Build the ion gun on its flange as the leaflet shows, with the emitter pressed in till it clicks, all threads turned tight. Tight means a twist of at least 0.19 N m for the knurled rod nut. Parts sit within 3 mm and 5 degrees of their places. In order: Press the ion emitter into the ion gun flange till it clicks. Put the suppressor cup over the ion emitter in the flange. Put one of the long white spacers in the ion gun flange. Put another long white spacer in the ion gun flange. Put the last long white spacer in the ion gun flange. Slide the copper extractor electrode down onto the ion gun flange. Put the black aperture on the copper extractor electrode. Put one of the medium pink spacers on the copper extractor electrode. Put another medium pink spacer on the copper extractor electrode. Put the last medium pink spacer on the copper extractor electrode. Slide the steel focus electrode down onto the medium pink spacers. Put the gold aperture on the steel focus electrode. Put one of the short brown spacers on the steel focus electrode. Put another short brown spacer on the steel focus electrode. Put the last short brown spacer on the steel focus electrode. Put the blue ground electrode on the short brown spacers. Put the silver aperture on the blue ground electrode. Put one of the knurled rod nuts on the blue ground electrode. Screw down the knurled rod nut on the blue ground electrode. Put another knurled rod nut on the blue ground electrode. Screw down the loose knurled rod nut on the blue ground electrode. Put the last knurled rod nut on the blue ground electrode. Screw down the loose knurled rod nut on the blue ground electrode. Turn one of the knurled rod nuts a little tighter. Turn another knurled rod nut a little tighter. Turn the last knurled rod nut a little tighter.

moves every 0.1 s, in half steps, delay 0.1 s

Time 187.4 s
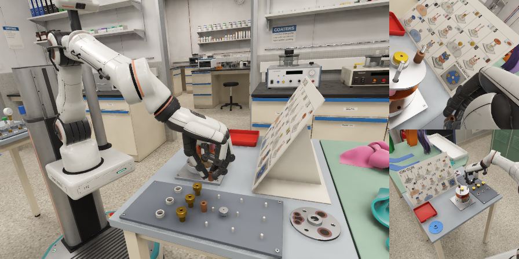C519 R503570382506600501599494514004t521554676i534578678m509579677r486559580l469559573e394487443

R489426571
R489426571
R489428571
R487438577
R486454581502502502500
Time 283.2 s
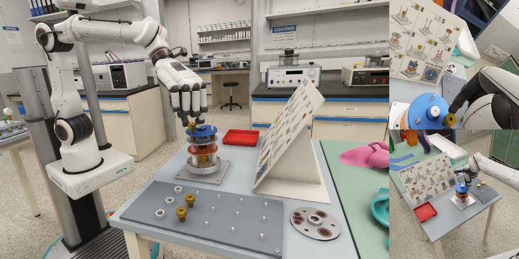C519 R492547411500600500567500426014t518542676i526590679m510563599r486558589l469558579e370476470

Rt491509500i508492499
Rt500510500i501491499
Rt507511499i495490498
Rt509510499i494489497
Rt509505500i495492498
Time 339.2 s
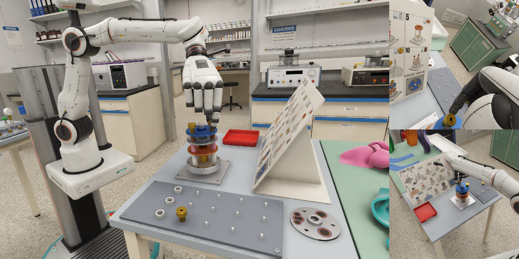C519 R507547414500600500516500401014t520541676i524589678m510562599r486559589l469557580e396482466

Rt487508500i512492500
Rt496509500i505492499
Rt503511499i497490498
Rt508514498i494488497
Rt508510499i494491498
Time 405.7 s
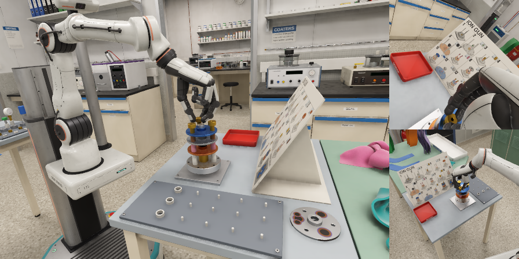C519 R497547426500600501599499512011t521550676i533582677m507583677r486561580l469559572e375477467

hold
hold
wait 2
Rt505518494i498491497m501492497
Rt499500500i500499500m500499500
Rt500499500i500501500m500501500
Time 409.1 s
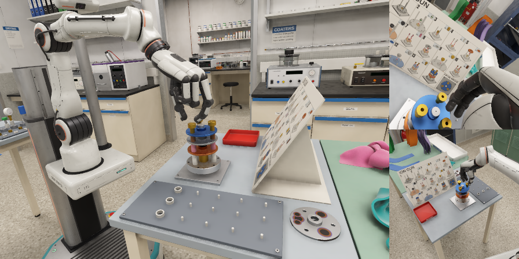C519 R492541411501600501591500458030t521541677i534592678m509591678r486557593l470555584e369476470

R496500500
hold
R498504500
R498514500
R496522500500498502500
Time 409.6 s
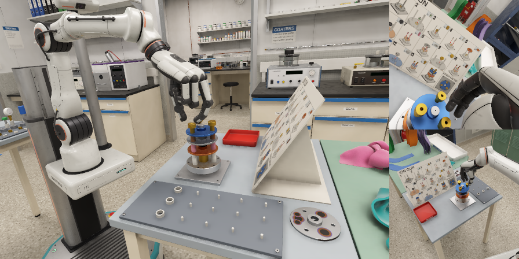C519 R492542411500600500590500457030t521541677i534592678m509591678r486557593l470555584e369476470

R496524500
R496516500
R496506500
hold
hold
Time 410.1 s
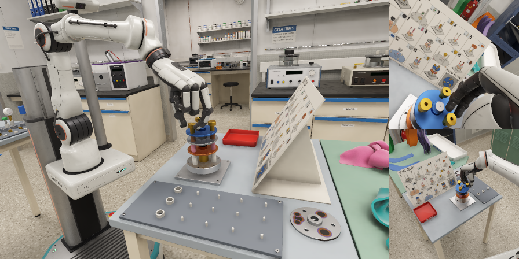C519 R492547411499600500591501458030t521541677i534592678m509591678r486557593l470555584e369476470

Rt500505500i500496500m500496500
hold
Rt500505500m500496500
Rt500504500i500496500m500496500
Rt500504500m500496500
Rt500504500i500496500m500496500
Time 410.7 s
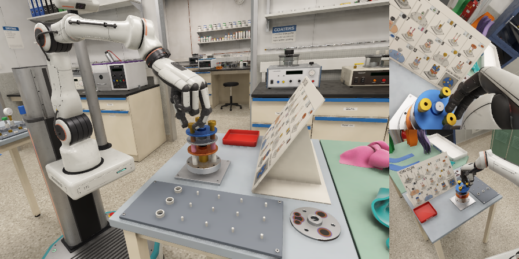C519 R492547411499600500591501458019t521547677i534587678m509586678r486557593l470555584e369476470

Rt500506498i499498499m500498499
R498500500t502519493i498492497m499492496r500500497l500501497
Rt503532487i497486495m499486493r500500496l501500496
Rt504535486i498483494m499484493r500500496l501501496
Rr500500496l501501496
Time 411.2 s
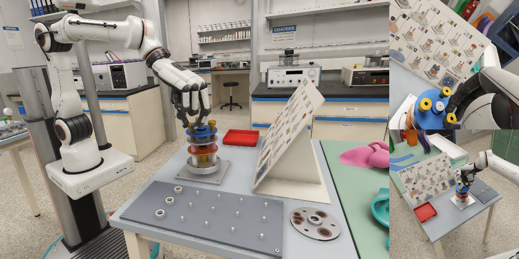C519 R491547411499600500591501458013t522550676i533585677m508583677r486557590l470556581e369476470

Rr499500496
Rr499501496l500501497
Rr500501496l500501497
hold
R500498500500504500500i496484494r500501496l500501497
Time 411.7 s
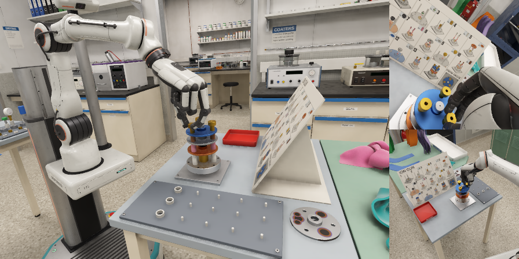C519 R491547411499600500591501458012t522550676i535584677m508582677r486558584l470558576e369476470

R500498500500512500500
R500496500500520500500
R500496500500526500500r499502498l500501498
R500496500500528498500
R500496498500530498500
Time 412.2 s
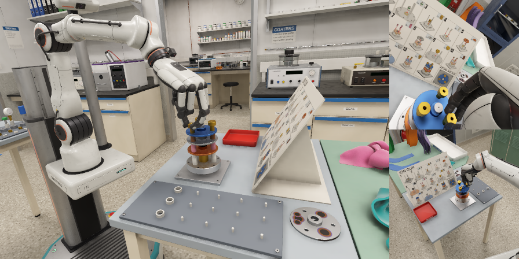C519 R492547411500600501583501444012t519550676i534584677m508583677r486560580l469559573e369476470

R500496498500530500500
R500496498498530500500
R500496498498530500500
R500496498500528500500t510534486i497486495m500484492r500501499
R500496498500528502500
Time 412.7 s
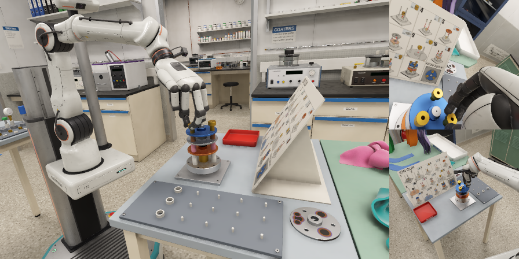C519 R492547412500600500564500423012t517550676i534583677m508583677r485560580l469559572e370476471

R500496498500530502500
R500498498500530500500
R500498498500530500500
R500496498500530500500t512535486
R500498498500530500500
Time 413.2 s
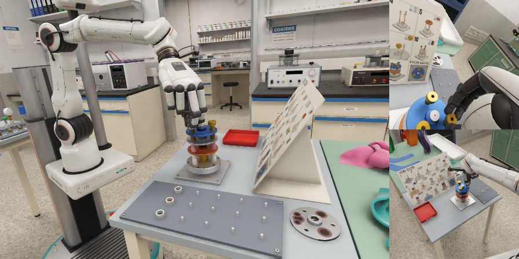C519 R492547412501600501541500409012t517550676i534583677m510584677r486561579l469559572e374477470

R500498498500526502500
R500496498500518502500
R500498498500514500500t514535486
R498498498500512500500
R498496498500510500500
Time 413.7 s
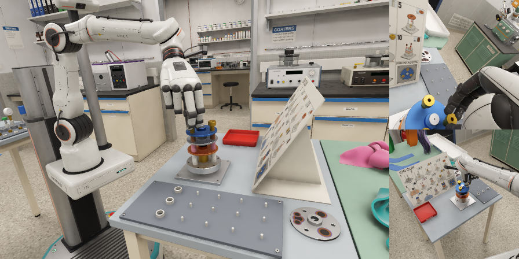C519 R492547412501600500525500403012t517550676i534582677m510584677r486561579l469559572e379477469

R500498498500512500500
R498498500500498500500t516535485i496486494m498482491
hold
R498498498
R498498498
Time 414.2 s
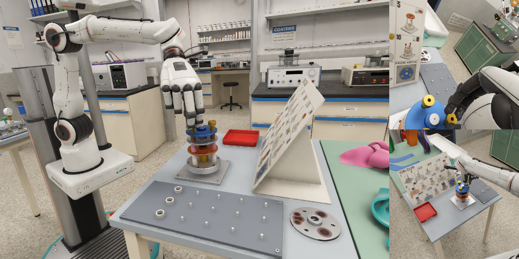C519 R492547412500600500524500403012t518550676i534583677m509584677r486561579l469559572e379477469

hold
Rt509520494i498492497m499490496
R498496498t501502500i500499500m500499500
Rt500499500i500501500m500501500
Rt501499500i500502500m500501500
Rt501499499i500502499m500502499
Rt501499500i500502500m500503500
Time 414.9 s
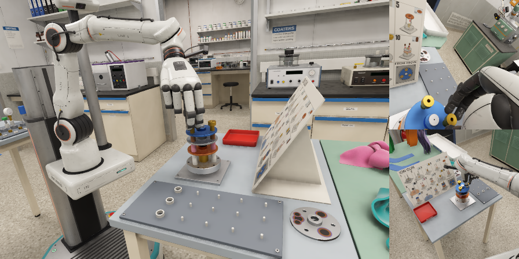C519 R492547411500600500524500403017t517547676i534586677m508586678r486561579l469559572e379477469

Rt502494500i500506500m500506500r500499502l500499502
Rt504493500i500507501m500504500r500497509l501497508
Rt503496500i500504501m500503500r500499507l501498505
Ri500500501r500499504l502497505
Rr500500503l501498504
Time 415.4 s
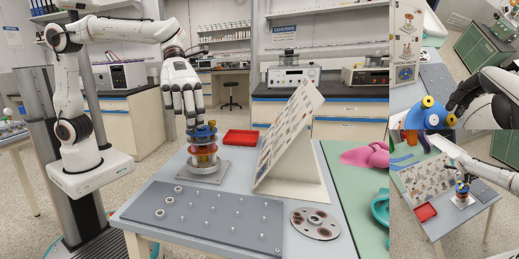C519 R492547411500600500523500403030t520541676i534592678m508591677r486559586l469557578e379477469

Rl501498504
Rt501500501r500500503
Rr500500503l501500502
Rr500500503
R498492500l500501502
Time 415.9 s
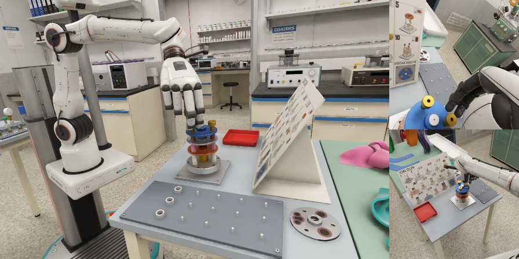C519 R492547411500600500523500403029t521541677i534591678m508592677r486558591l470554583e379477469

R498480500r500499502
R502466500500496500500
R510454501500490500500r500499501
R522454502500482500500
R536470505500474500500
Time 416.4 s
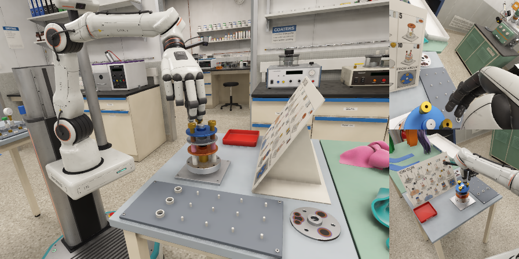C519 R494539412500600500528500404029t521541677i534591678m508592677r486557594l470555584e379477469

R545494507500468500500
R545516507500468498500
R538524505502472498500
R526522504502480496500
R514514501500488496500
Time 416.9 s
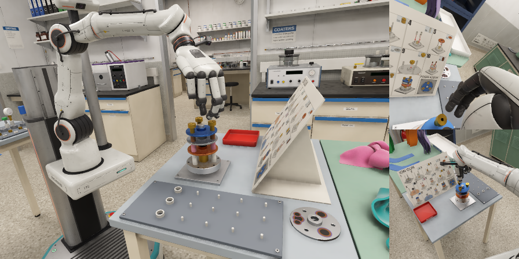C519 R506540413499600501554501416029t521541677i534591678m508592677r486557594l470555584e384479467

hold
hold
hold
R498508500
R498518500500498500500
